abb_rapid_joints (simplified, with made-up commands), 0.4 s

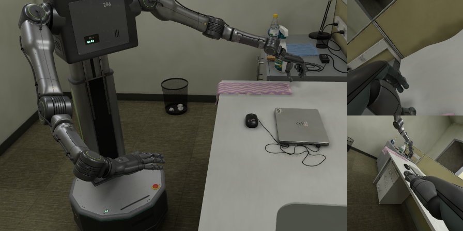R joints 47 17 39 71 -95 -99, 707 -188 831, -4 29 -96, -13 95 30, 32, tips 66 123 89, 31 166 121, 5 179 124, -20 166 123, -44 137 112. L joints 8 61 45 32 -35 44, 479 970 817, 10 14 -98, -47 -87 -17, 45, tips 18 -24 148, 25 -87 149, 5 -87 149, -15 -88 145, -33 -90 130. Torso joints 789. Camera 1621 -595 1639, -74 47 -49, 57 82 -6
T_ROB_R: MoveAbsJ [47.1,17.1,39.2,70.9,-94.9,-98.6], v10, fine, tool0;
T_ROB_R: g_MoveTo 31.5;
T_ROB_R: Set_thumb [65.9,123.4,88.9];
T_ROB_R: Set_index [31.0,166.1,120.7];
T_ROB_R: Set_middle [5.3,179.3,124.5];
T_ROB_R: Set_ring [-20.1,165.8,122.5];
T_ROB_R: Set_little [-43.6,137.1,111.8];
T_ROB_L: MoveAbsJ [8.4,60.7,45.5,32.3,-35.4,44.1], v10, fine, tool0;
T_ROB_L: g_MoveTo 45.4;
T_ROB_L: Set_thumb [18.0,-23.9,148.2];
T_ROB_L: Set_index [25.2,-86.7,149.0];
T_ROB_L: Set_middle [5.1,-87.4,149.4];
T_ROB_L: Set_ring [-14.9,-87.8,144.7];
T_ROB_L: Set_little [-32.9,-89.7,130.1];
Set_torso [789.0];

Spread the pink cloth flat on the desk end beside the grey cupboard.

T_ROB_R: g_MoveTo 31.4;
T_ROB_R: Set_thumb [66.2,123.4,88.8];
T_ROB_R: Set_index [31.0,166.7,120.3];
T_ROB_R: Set_middle [5.3,179.2,124.6];
T_ROB_R: Set_ring [-19.8,165.9,122.4];
T_ROB_R: Set_little [-43.6,137.8,111.1];
T_ROB_L: MoveAbsJ [10.3,60.0,47.2,21.4,-51.5,65.2], v150, fine, tool0;
T_ROB_L: g_MoveTo 45.2;
T_ROB_L: Set_thumb [18.0,-24.0,148.2];
T_ROB_L: Set_middle [5.1,-87.3,149.7];
T_ROB_L: Set_ring [-14.9,-87.9,144.6];
T_ROB_L: Set_little [-32.8,-89.8,130.0];
